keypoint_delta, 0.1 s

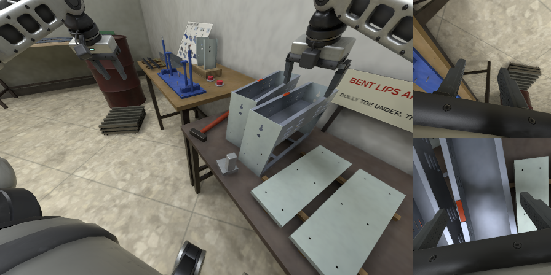R 297 158 410, 27 94 21, 60 0 -80, 110. L -333 168 523, 0 94 34, -100 1 -3, 50. Base. Camera 421, 0 67 74, 100 0 0

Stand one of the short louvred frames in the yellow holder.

R500508500498500504502500496 L500500500 B500500500
